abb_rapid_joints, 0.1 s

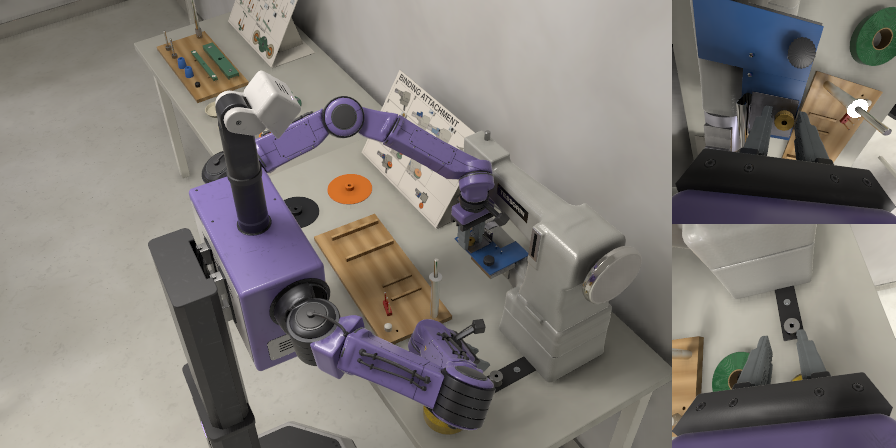R joints 96 60 42 129 -4 64 86, 455 -224 117, 64 3 -77, 4 -100 0, 34. L joints 110 -1 41 62 115 74 -63, 591 35 215, 0 0 -100, -99 -11 0, 32. Torso joints 825. Base. Camera -204 -1096 1627, 26 67 -70, 91 -42 -6
T_ROB_R: MoveAbsJ [96.5,59.5,41.6,129.2,-4.4,64.4,86.2], vmax, fine, tool0;
T_ROB_R: g_MoveTo 34.5;
T_ROB_L: MoveAbsJ [110.3,-0.6,41.5,62.3,115.2,73.6,-62.6], vmax, fine, tool0;
T_ROB_L: g_MoveTo 31.9;
Set_torso [824.5];
Set_base [0.0,0.0,0.0];

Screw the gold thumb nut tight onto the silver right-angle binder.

T_ROB_R: MoveAbsJ [96.4,59.5,41.6,129.2,-4.3,64.4,86.2], vmax, fine, tool0;
T_ROB_L: MoveAbsJ [109.5,0.2,43.1,62.3,112.8,74.5,-80.7], vmax, fine, tool0;
T_ROB_L: g_MoveTo 0.0;
